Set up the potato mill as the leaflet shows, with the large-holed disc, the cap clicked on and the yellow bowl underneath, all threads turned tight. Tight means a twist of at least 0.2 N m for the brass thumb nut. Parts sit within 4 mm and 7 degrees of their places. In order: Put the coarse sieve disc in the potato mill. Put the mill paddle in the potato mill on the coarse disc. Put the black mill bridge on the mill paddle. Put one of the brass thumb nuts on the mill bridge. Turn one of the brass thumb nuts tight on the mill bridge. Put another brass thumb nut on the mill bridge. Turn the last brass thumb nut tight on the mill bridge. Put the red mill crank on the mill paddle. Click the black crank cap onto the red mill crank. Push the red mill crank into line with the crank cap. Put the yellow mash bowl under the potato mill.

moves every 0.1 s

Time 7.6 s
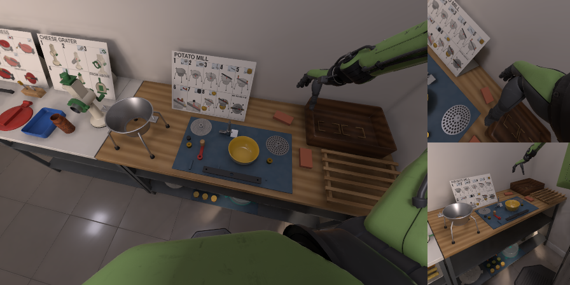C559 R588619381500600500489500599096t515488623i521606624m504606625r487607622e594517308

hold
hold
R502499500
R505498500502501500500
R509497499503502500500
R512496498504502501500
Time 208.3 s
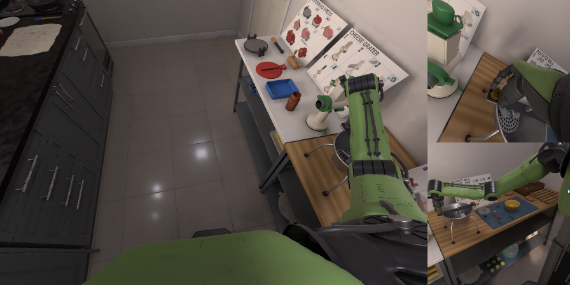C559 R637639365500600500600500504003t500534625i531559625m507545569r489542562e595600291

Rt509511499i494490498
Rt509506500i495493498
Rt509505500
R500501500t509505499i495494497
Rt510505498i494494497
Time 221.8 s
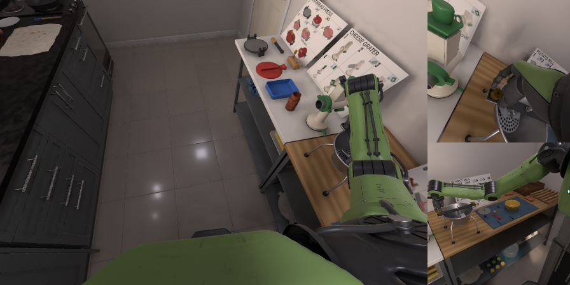C559 R637640365500600500600500504007t499531625i531561626m507545569r489542562e595600291

Rt506511499i496490498
Rt508510499i493490498
Rt509506500i495493498
Rt509505500i495494498
Rt510505499i495494497
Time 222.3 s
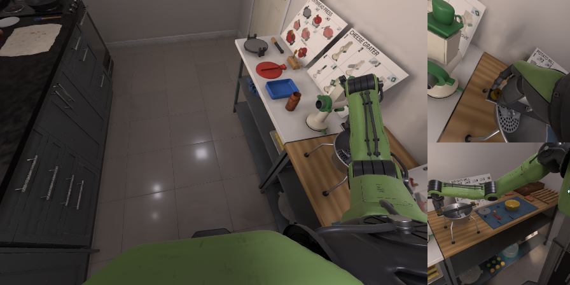C559 R637639365500600500600500504004t503534625i527559626m507545569r489542562e595600291

Rt510505498i494494497
Rt511506498i494494497
Rt511507498i493493497
Rt511509497i494493497
Rt510510497i495492497
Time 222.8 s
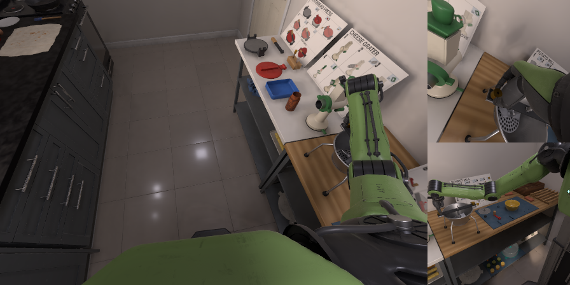C559 R637640365500600500600500504011t512529625i518563625m507545569r489542562e595600291

Rt509511497
Rt504499500i498502500
Rt502496500i499505500
hold
Rt495498500i504503500
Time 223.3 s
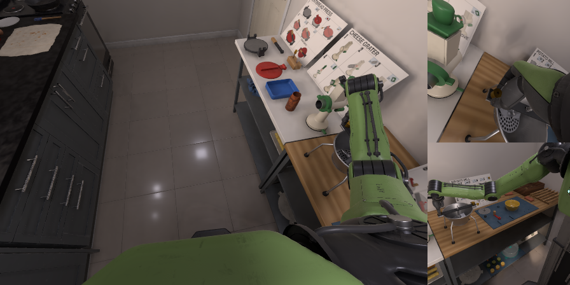C559 R637640365500600500600500504017t516525625i515568625m507545569r489542562e595600291

Rt488501500i511499500
Rt484506500i515494500
Rt487508500i513492500
Rt495509499i505492499
Rt504510499i498491498
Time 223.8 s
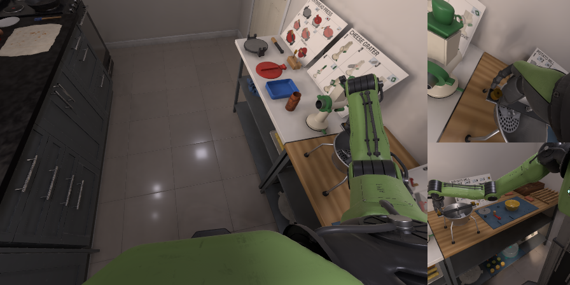C559 R637640365500600500600500504004t499533625i531560625m507545569r489542562e595600291

Rt508511499i494490498
Rt509506500
Rt509505500i495494499
hold
Rt510505498i494494497
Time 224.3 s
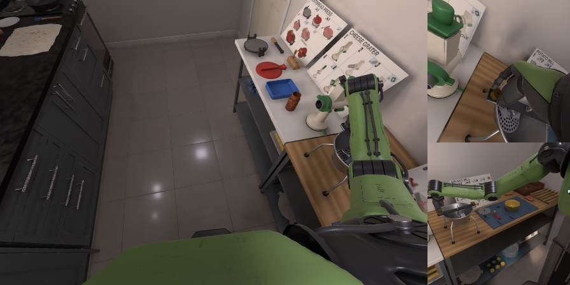C559 R637639365500600500600500504004t503533625i527559626m507545569r489542562e595600292

Rt511506498i494494497
Rt512507498i493494497
Rt511508498i493493497
Rt511509497i494492497
Rt509510497
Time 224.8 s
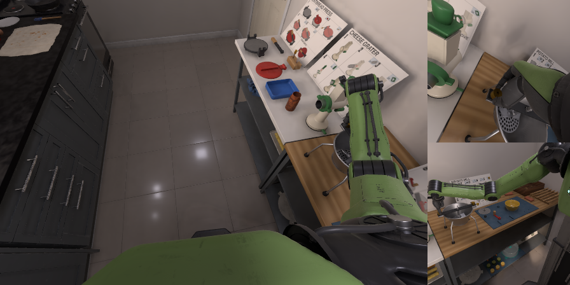C559 R637640365500600500600500504011t513528625i517564626m507545569r489542562e595600291

Rt505500500i498501500
Rt503498500i499504500
Rt502496500i499505500
Rt498497499i502503499
Rt491499500i508501500
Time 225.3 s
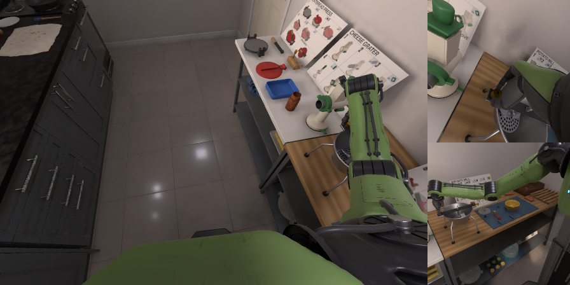C559 R637640365500600500600500504017t515525625i516568625m507545569r489542562e595600291

Rt485504500i514496500
Rt484508500i514493500
Rt491509500i508492500
Rt500510499i500491499
Rt507511499i494490498
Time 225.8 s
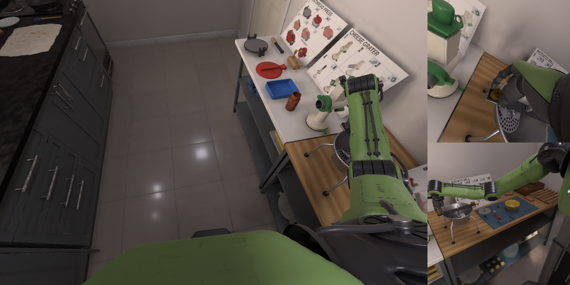C559 R637640365500600500600500504002t500535625i530558625m507545569r489542562e595600291

Rt509510499i494490498
Rt509505500i495494498
Rt510505500
Rt510505499i495494497
Rt510506498i494494497
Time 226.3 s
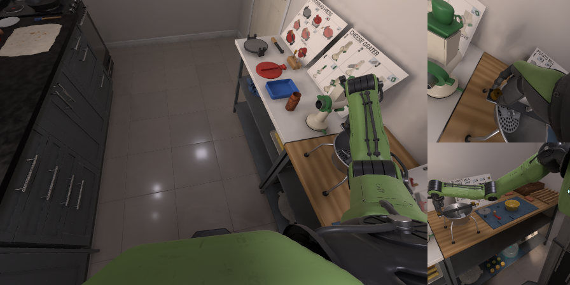C559 R637640365500600500600500504004t503533625i527559626m507545569r489542562e595600292

Rt511506498i493494497
Rt512507497i493493497
Rt511509497i494492497
Rt510510497i496491497
Rt508511497
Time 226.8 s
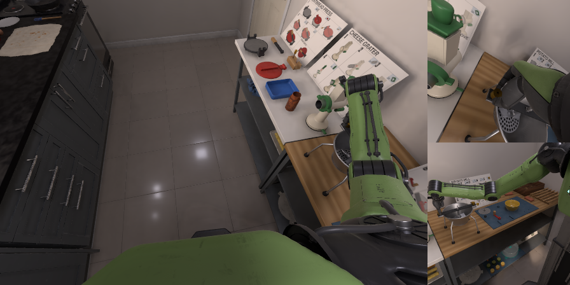C559 R637640365500600500600500504011t514528625i516563625m507545569r489542562e595600291

Rt503499500i498502500
Rt502496500i499505500
Rt500496500i500505500
Rt494498500i506503500
Rt487502500i512498500
